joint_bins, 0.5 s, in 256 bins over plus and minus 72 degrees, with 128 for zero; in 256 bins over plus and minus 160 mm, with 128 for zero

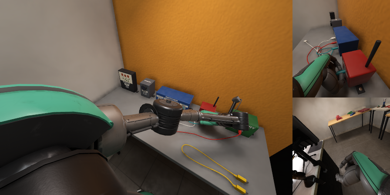R joints 38 22 -10 95 -20 -97 123, 611 -401 240, 77 -13 -63, -28 -95 -15, 10, tips 15 29 124, 15 65 125, 7 44 74, -10 40 66, -21 39 60. L joints 67 -3 -82 40 24 -97 162, 617 106 31, 50 12 -86, 25 -97 1, 0, tips 18 -35 106, 18 -56 108, 7 -45 62, -10 -43 55, -22 -42 51. Torso joints 325. Base. Head 43 38. Camera 85 60 552, 55 54 -64, 69 -73 -3

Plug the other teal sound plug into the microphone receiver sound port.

128 128 128 128 128 128 128 27 128 128 128 128 128 128 128 128 128 128 128 128 128 128 128 128 128 128 128 128 128 128 14 126 136 130 126 118 133 128 128 128 128 128 128 128 128 128 128 128 128 128 128 128
